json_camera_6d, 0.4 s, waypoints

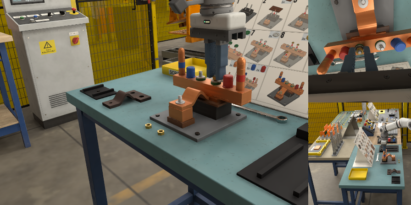R 131 -63 596, 7 93 36, -53 -27 80, 17. Base. Camera 1120, -6 -93 -36
{"arm": {"position": [0.131, -0.063, 0.596], "rotation": [-0.845, 0.250, -0.473, -0.529, -0.268, 0.805], "gripper": 0.017}, "base": [0.000, 0.000, 0.000]}

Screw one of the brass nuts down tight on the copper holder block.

{"arm": {"position": [0.131, -0.063, 0.596], "rotation": [-0.040, 0.364, -0.931, -0.996, 0.055, 0.064], "gripper": 0.017}, "base": [0.000, 0.000, 0.000]}
